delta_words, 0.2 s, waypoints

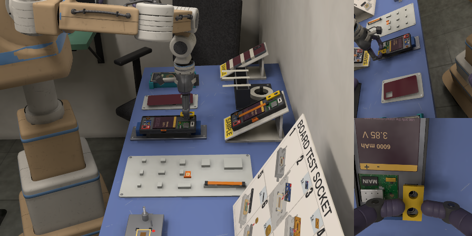R -14 749 1271, 0 100 0, 6 0 100, 16, tips 0 -17 130, 0 16 130. L -236 499 1537, 17 67 -73, -93 35 11, 126, tips 0 75 146, 0 -74 147. Base. Camera 800, -3 51 86, 100 6 0

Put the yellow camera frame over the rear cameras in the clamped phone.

R right 1 down 2 near 1 tipnear 1 close 15t500505497i500492496 L right 0 B500500500
